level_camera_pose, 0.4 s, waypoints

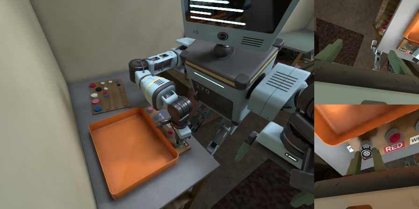R 118 562 409, 12 99 5, -36 0 93, 27. L 253 329 144, 0 100 -1, -62 1 78, 110. Base. Camera 628, 2 65 76, 100 -3 0
R530641352512599505464500593027 L563582286500600499438501578110 B500500500

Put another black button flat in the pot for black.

R530641352512599505464500593042
